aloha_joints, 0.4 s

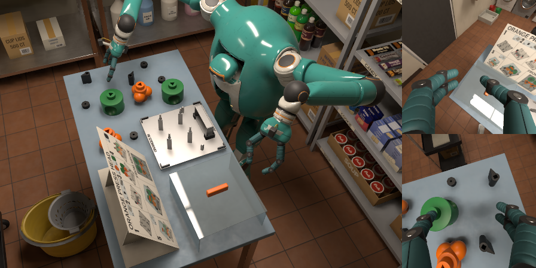R joints 76 87 -70 116 -109 67 -11, 496 -355 133, 45 -9 -89, -42 -90 -12, 109, tips 0 -69 146, 12 57 147, -12 57 147. L joints 76 119 -46 112 -86 71 -49, 425 503 379, 65 20 -74, 31 -95 1, 39, tips 0 29 146, 12 -27 147, -12 -27 147. Torso joints 487. Base. Camera 978 906 1376, -38 -47 -79, -80 60 3
[1.318, 2.075, -0.797, 1.952, -1.506, 1.241, -0.860, 0.31, 0.000, 0.029, 0.146, 0.012, -0.027, 0.147, -0.012, -0.027, 0.147, 1.324, 1.524, -1.217, 2.026, -1.899, 1.177, -0.186, 0.86, 0.000, -0.069, 0.146, 0.012, 0.057, 0.147, -0.012, 0.057, 0.147, 0.487, 0.000, 0.000, 0.000]

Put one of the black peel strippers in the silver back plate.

[1.317, 2.073, -0.798, 1.952, -1.507, 1.241, -0.860, 0.32, 0.000, 0.029, 0.146, 0.012, -0.028, 0.147, -0.012, -0.028, 0.147, 1.334, 1.397, -1.228, 1.540, -1.676, 1.245, -0.578, 0.61, 0.000, -0.053, 0.146, 0.012, 0.038, 0.147, -0.012, 0.038, 0.147, 0.487, 0.000, 0.000, 0.000]
